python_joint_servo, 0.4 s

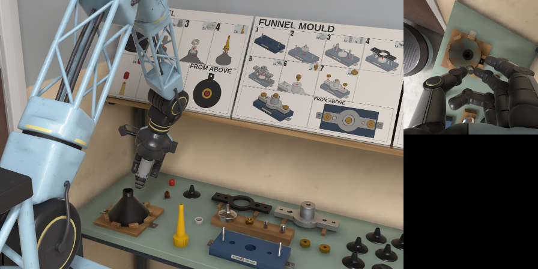R joints -4 34 8 111 26 34 -34, 674 199 962, 2 33 -94, 92 36 15, 12, tips 0 -19 176, 30 39 178, 0 16 179, -30 -25 119. Torso joints 540. Camera -384 -530 1607, 83 42 -37, 47 -88 3
arm.servo_j([-0.061, 0.592, 0.145, 1.930, 0.452, 0.589, -0.590])
arm.gripper.move(0.012)
arm.move_thumb(0.000, -0.019, 0.176)
arm.move_index(0.030, 0.039, 0.178)
arm.move_middle(0.000, 0.016, 0.179)
arm.move_ring(-0.030, -0.025, 0.119)
torso.move(0.540)

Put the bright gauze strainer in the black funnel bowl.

arm.servo_j([-0.072, 0.588, 0.145, 1.938, 0.455, 0.587, -0.573])
arm.gripper.move(0.000)
arm.move_thumb(0.000, -0.015, 0.175)
arm.move_index(0.030, 0.038, 0.178)
arm.move_middle(0.000, 0.011, 0.177)
